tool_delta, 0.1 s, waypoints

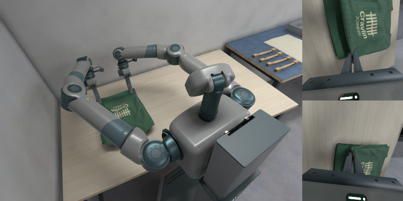R -204 781 852, 14 92 -36, 34 -38 -86, 7. L -405 781 773, 15 92 -36, 34 -39 -86, 7. Base. Camera 897, -6 72 69, 100 9 0

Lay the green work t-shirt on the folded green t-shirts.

R500481511501500500498 L501481511501500500498 B500500500
